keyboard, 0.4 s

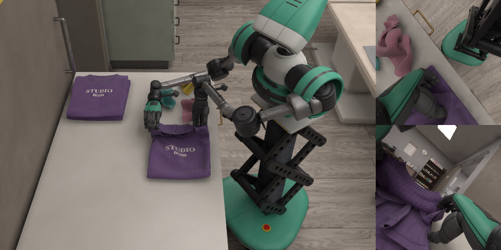R -133 1291 1406, 0 76 -66, -1 -66 -76, 66, tips 15 5 125, 21 87 125, 4 87 125, -13 87 122, -28 90 109. L 84 1283 1407, 1 65 -76, 0 -76 -65, 64, tips 15 -7 124, 21 -86 126, 4 -86 125, -13 -87 122, -27 -90 109. Base. Camera 2139, 1 67 74, 100 -1 0

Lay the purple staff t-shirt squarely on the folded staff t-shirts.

R> r4 s5 x1 L> r4 s4
